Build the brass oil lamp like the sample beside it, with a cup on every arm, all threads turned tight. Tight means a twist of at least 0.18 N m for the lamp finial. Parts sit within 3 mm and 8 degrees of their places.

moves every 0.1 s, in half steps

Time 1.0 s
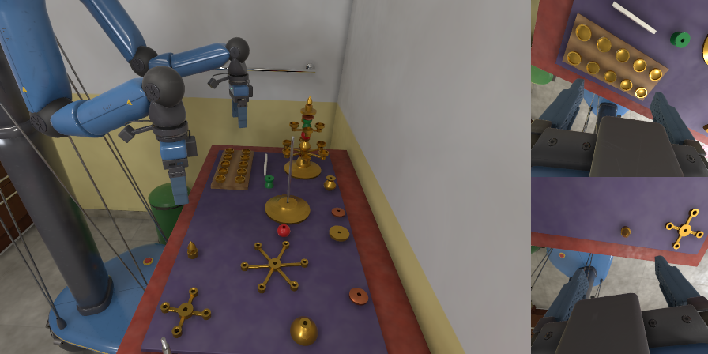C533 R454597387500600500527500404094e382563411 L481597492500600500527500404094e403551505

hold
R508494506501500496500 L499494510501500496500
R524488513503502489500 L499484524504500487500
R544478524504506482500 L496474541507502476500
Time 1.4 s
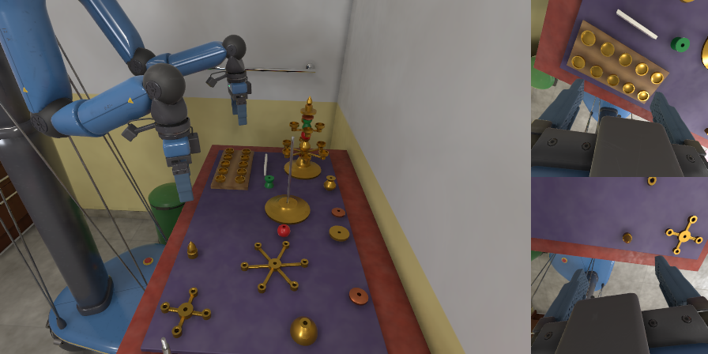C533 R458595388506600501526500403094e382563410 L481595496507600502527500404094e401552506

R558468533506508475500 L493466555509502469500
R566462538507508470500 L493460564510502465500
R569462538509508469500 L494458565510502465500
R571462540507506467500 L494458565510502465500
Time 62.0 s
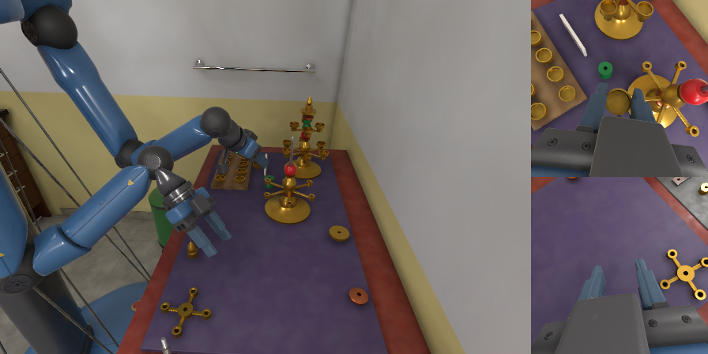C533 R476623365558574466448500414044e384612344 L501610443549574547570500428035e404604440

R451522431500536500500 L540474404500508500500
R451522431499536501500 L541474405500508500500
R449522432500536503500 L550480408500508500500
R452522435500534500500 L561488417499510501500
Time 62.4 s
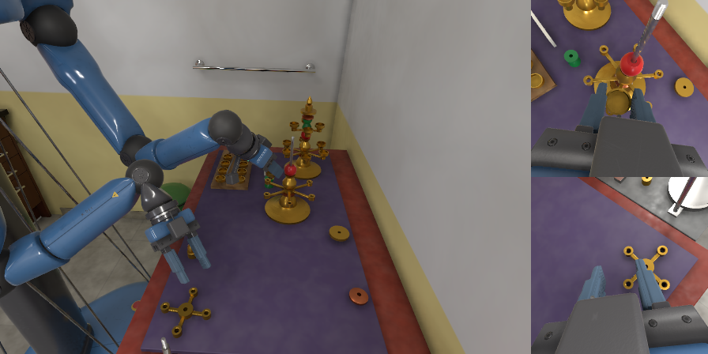C533 R465628350546575452427500431044e375611339 L512606422551574545565501424035e415596430

R459518448500528500500 L576504438497508500500
R470512462499522501500 L589520465499506499500
R486506480499512501500 L593534500
R496502496500504500500 L588542526
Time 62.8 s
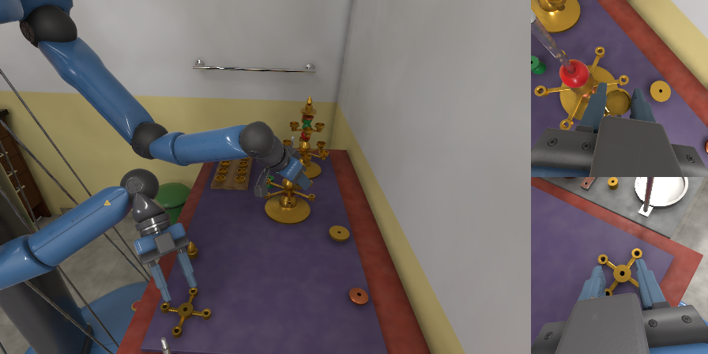C533 R460630342539574446419500442044e371610337 L531611416552574543563501422035e427584424

L568540534
L547530533499502499500
L523516520
L506504508
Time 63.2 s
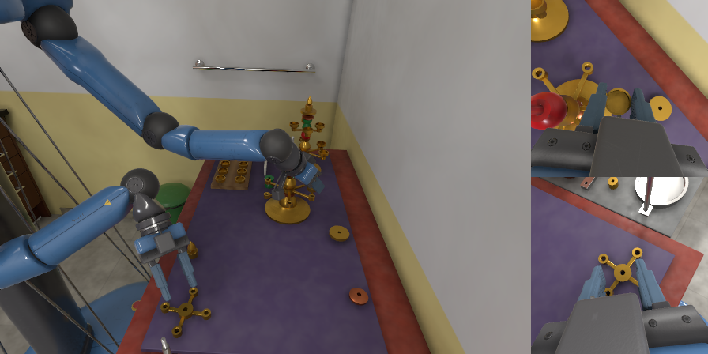C533 R460630343539574446419500442044e370610337 L539616421553574542562500422035e434578426

hold
hold
L501506501
L501514501
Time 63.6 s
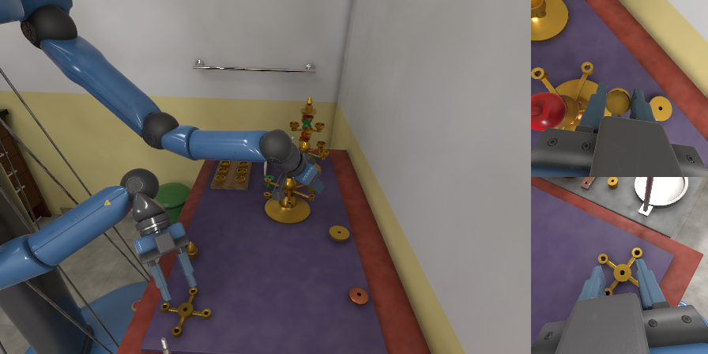C533 R460630343539574446419500442044e370610337 L540617421553574542562500422035e434578426

L501516501
L500516500
L500512500
L500508500500500500511
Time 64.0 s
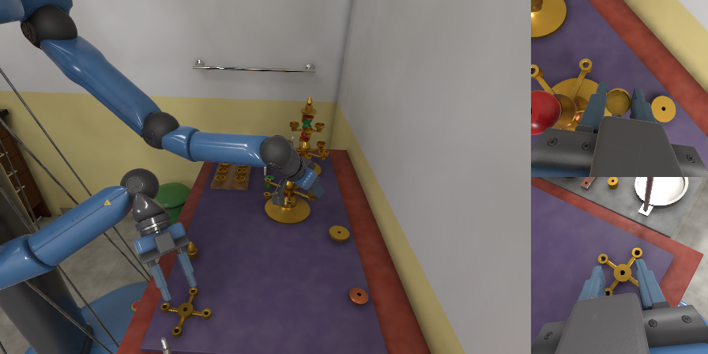C533 R460630343539574446419500442044e371610337 L540620422553574542562500422035e434578426

L500504500
hold
hold
hold
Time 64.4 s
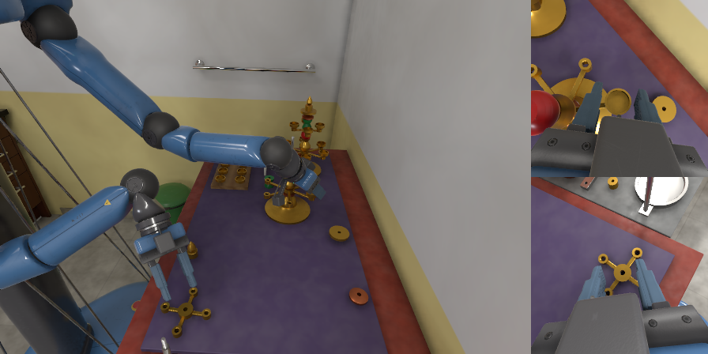C533 R460630343539574446419500442044e371610337 L540621422553574542562500422046e434577426

hold
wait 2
L487484490
L472464480500500500503
L458452477499502501500
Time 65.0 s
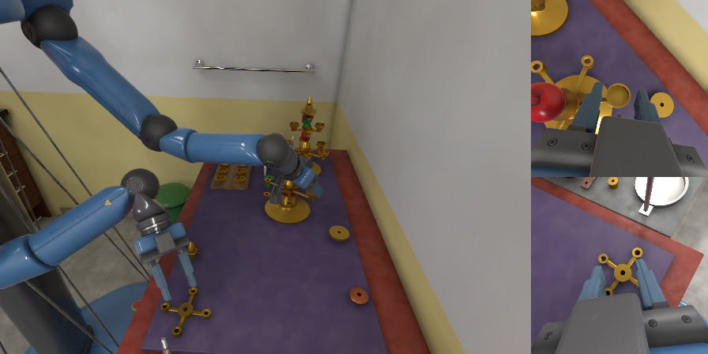C533 R460630343539574446419500442044e371610337 L538619420553574542562500422046e432580426

L446448480499504501500
L432442486499508504500
L421442497497512506500
L421458528497510506500
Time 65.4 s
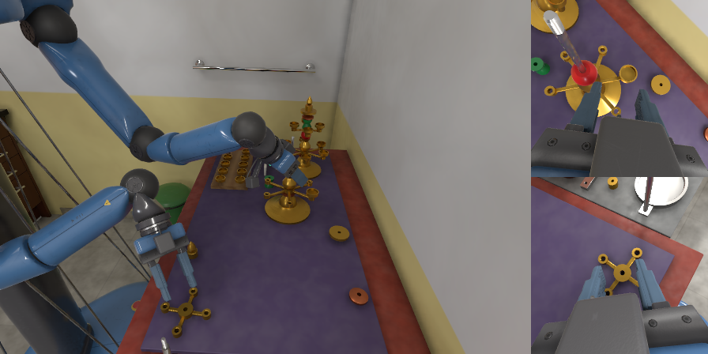C533 R460630343539574446419500442044e371610337 L525606416554576538558500418049e423589427

L428480561497506506500
L442500586497502506500
L453516598497498506500
L465526600497496506500
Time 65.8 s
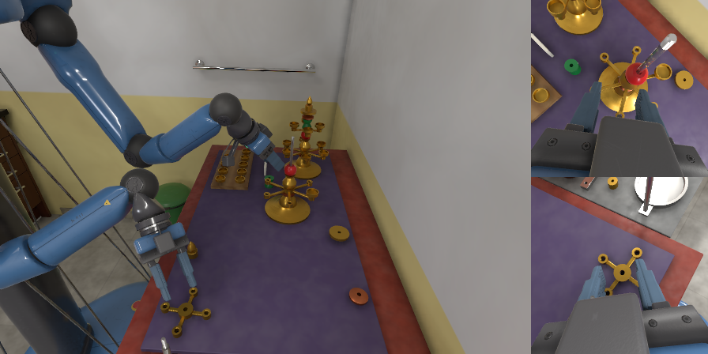C533 R460630343539574446419500442044e371610337 L509604433552579533555499416049e414598437

L470530600497496506500
L472530602497496506500
L473530600497496506500
L473530600497496506500
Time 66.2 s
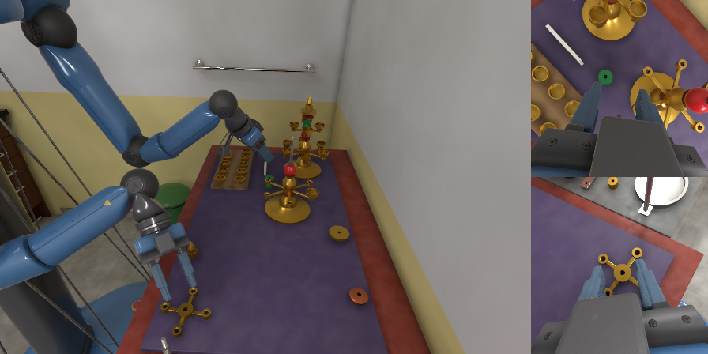C533 R460630343539574446419500442044e370610337 L503611455548582532557499418049e407603447

L473530600497496506500
L472530599499496504500
L472530599499498504500
L472530599497498506500
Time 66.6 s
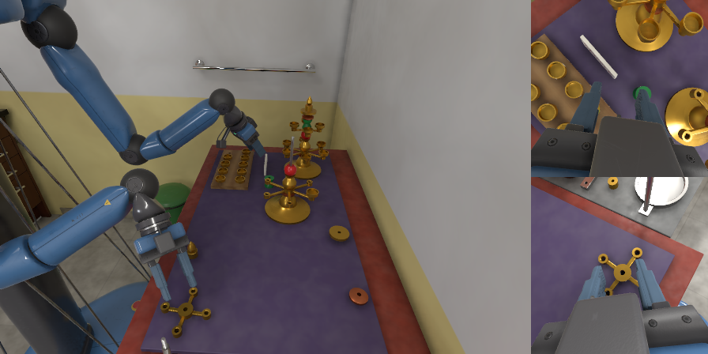C533 R460630343539574446419500442044e370610337 L497617478544584532558500419049e401606455

L472530599497496506500
L473530600496496504500
L472530599496496504500
L472528599499496504500
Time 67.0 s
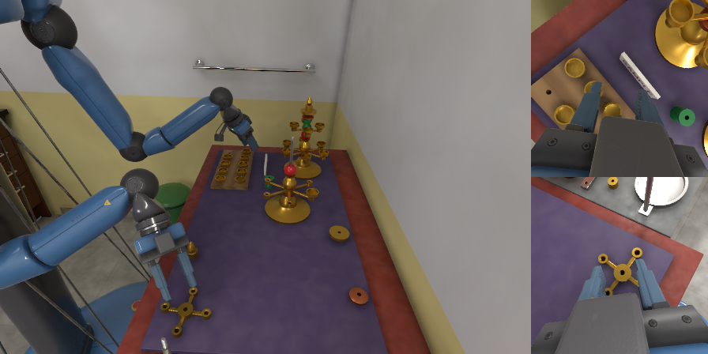C533 R460630343539574446419500442044e370610337 L491624500540587530561499420049e398607462

L473528595499498504500
L477522579499498504500
L483516559497498503500
L491508531499498501500
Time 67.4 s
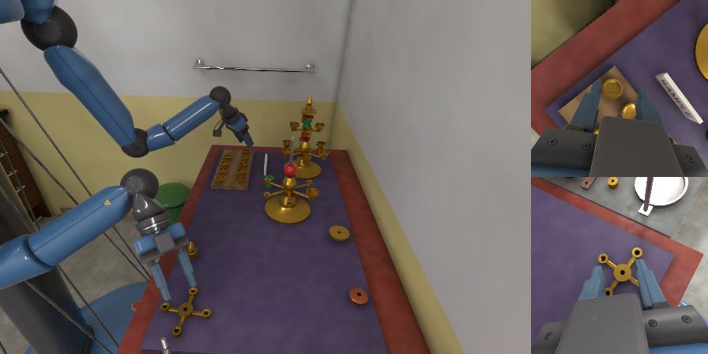C533 R460630343539574446419500442044e370610337 L486630518537588528562500421049e397606468

hold
hold
hold
hold
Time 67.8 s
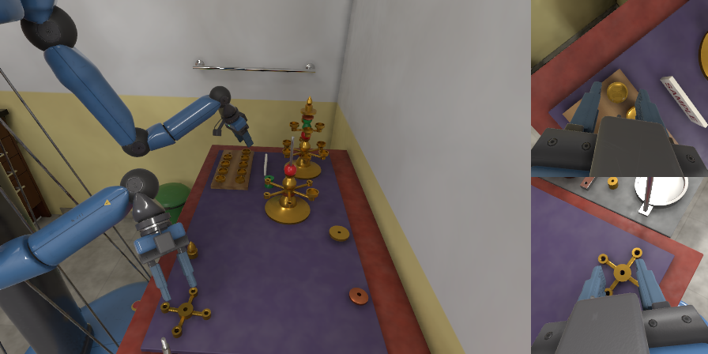C533 R460630343539574446419500442044e371610337 L485630519537588529562500422049e397606468

hold
L501520501
L504538504
L506542506
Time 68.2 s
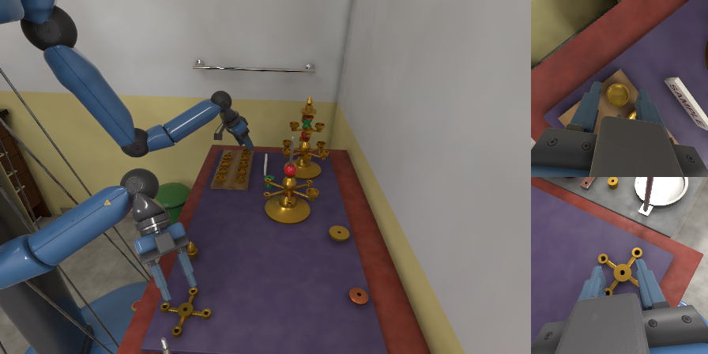C533 R460630343539574446419500442044e371610337 L486634519536588529562500422049e397607468

L507538504501500499500
L506526503
L501512501500500500460
L501504501500500500460
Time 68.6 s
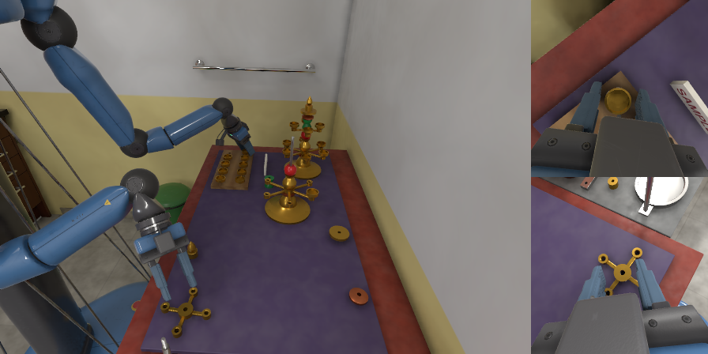C533 R460630343539574446419500442044e371610337 L487640520537588529562500422049e396607468

L500502500500500500460
hold
hold
L500500500500500500462
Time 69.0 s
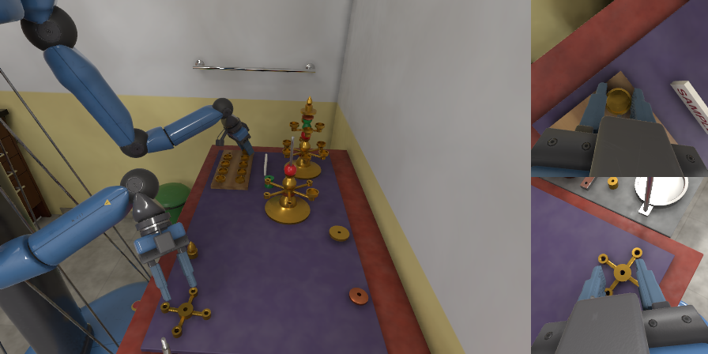C533 R460630343539574446419500442044e371610337 L487640520537588529562500422035e396607468

hold
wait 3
L501476499
L506452492500502500500
L520444472500508500500
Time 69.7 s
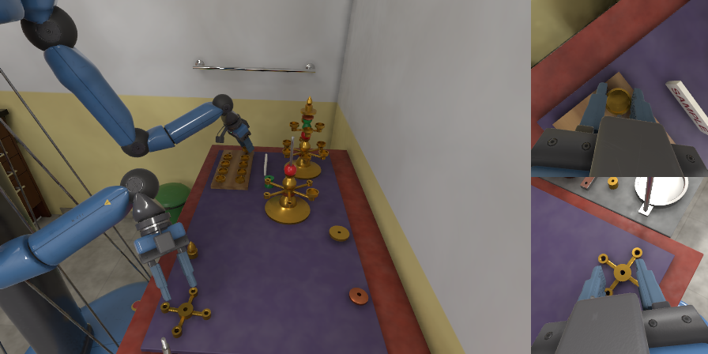C533 R460630343539574446419500442044e371610337 L488635519537588529562500421035e397606468

L535446451500516500500
L547450431500526500500
L555456419500534500500
L559464415500538500500
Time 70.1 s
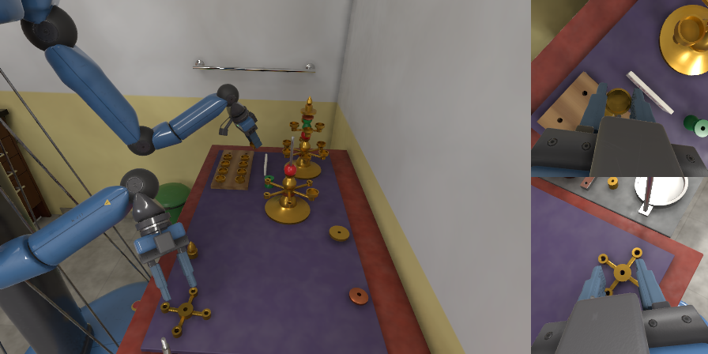C533 R460630343539574446419500442044e371610337 L496626507541588524549500413035e404604466

L561466411500538500500
L559470410500538500500
L559476412499538499500
L552482422499538499500
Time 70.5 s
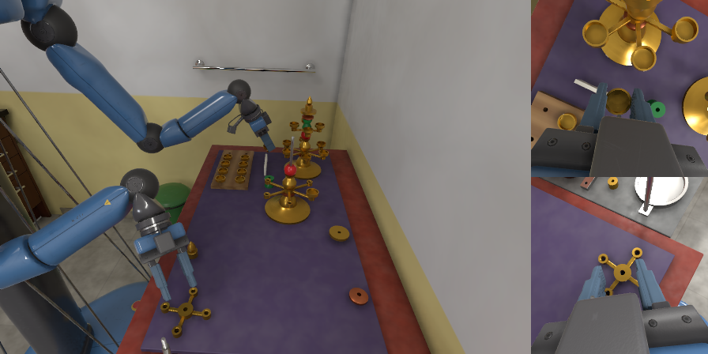C533 R460630343539574446419500442044e371610337 L509619488546588511522501402035e413600464

L544488431500538500500
L540492435500538500500
L540492438500538500500
L540494438499538499500
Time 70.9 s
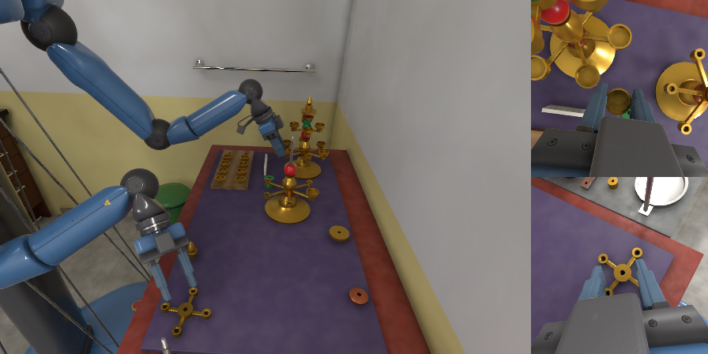C533 R460630343539574446419500442044e371610337 L520616470547588496489501401035e420595461

L538498436499538499500
L538500436500538500500
L538500436500536500500
L538502436500536500500
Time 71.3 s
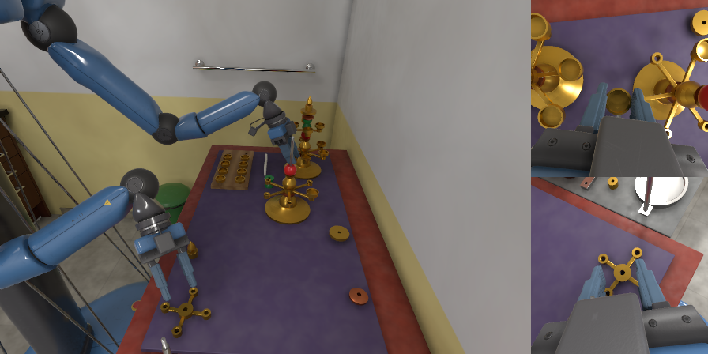C533 R460630343539574446419500442044e371610337 L529616456543588482461500408035e428589459

L538502436500538500500
L537500438500538500500
L535500439499536499500
L528502449499530499500
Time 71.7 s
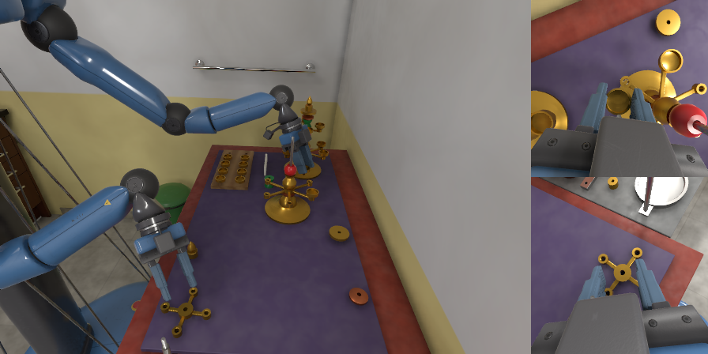C533 R460630343539574446419500442044e371610337 L537617442536588470436500423035e437580456

L521500465500522500500
L511498483500512500500
L503498494
hold
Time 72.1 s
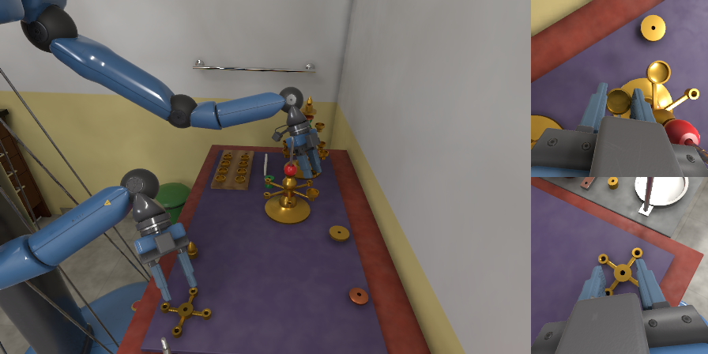C533 R460630343539574446419500442044e371610337 L541617437533588466429500430035e442574455

hold
L499506499
L500512500
L499516501
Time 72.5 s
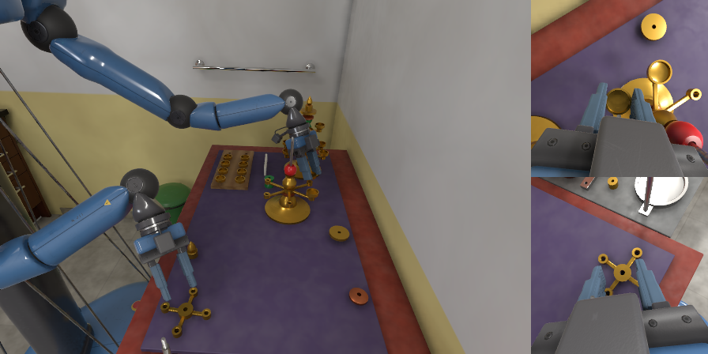C533 R460630343539574446419500442044e370610337 L540619437533588466429500430035e441575455

L499516501
L499514501
L500508500500500500511
hold
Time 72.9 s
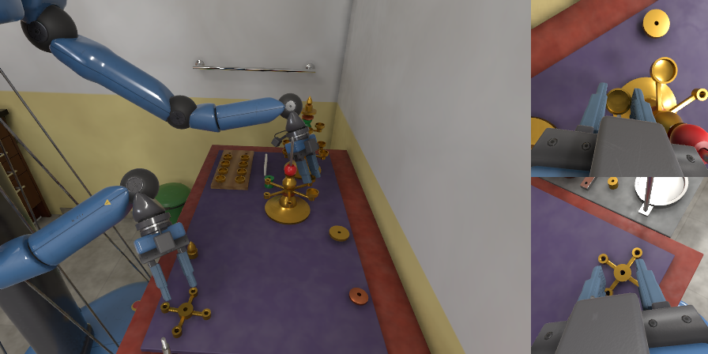C533 R460630343539574446419500442044e371610337 L540622437533588466429500430035e441575455

L500500500
L500500500
hold
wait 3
L492480506
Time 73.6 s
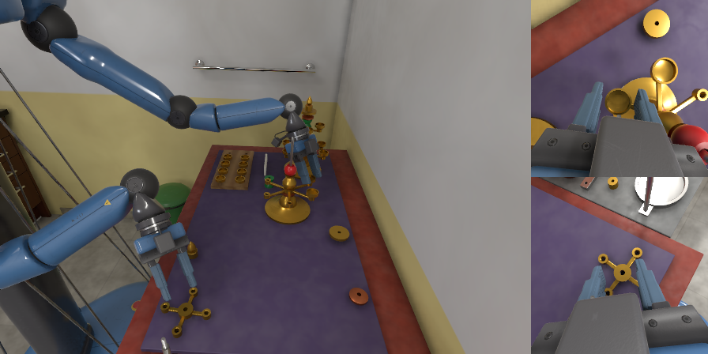C533 R460630343539574446419500442044e371610337 L540622437533588466429500430046e441575455

L482462516500500500503
L470464530500496500500
L459478541500488500500
L450494547500478500500
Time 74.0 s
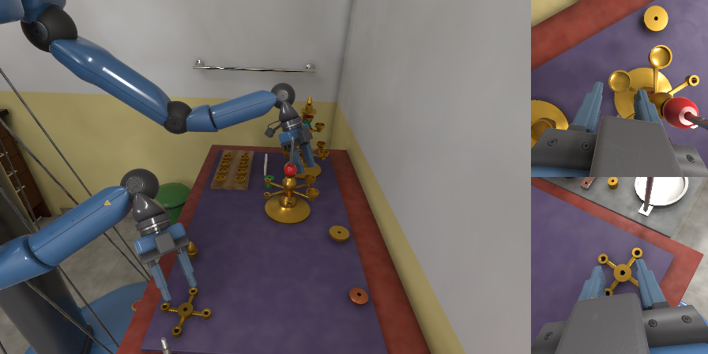C533 R460630343539574446419500442044e371610337 L534615443535588468432500427049e436581457

L448506549500470500500
L445512552500466500500
L445512552499464501500
L445514552499464501500
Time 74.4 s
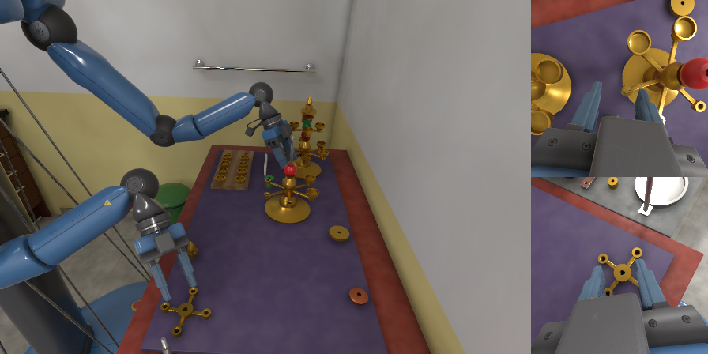C533 R460630343539574446419500442044e371610337 L524617453541588476449500414049e423593459

L445514552501466501500
L443514554501466501500
L443512554500466500500
L445514552500466500500
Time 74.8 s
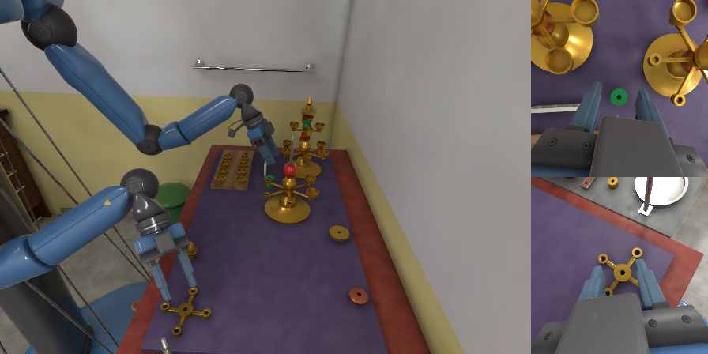C533 R460630343539574446419500442044e371610337 L510620466546588489477500403049e411601460

L445514552500464500500
L445514552500464500500
L443514554501466501500
L442512552501466501500
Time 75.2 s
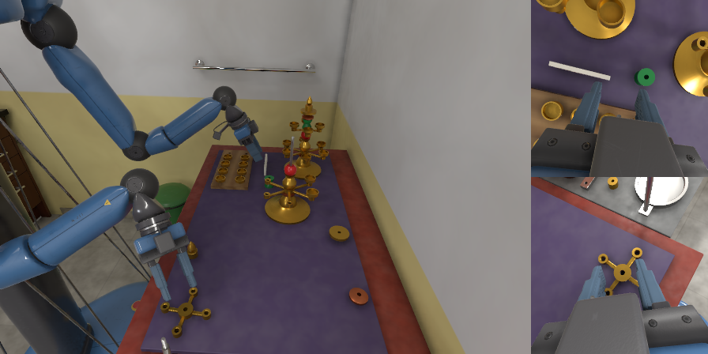C533 R460630343539574446419500442044e371610337 L497623478547588502504500400049e400606461

L442512552500464500500
L442512552500464500500
L442514555500466500500
L441514554500466500500
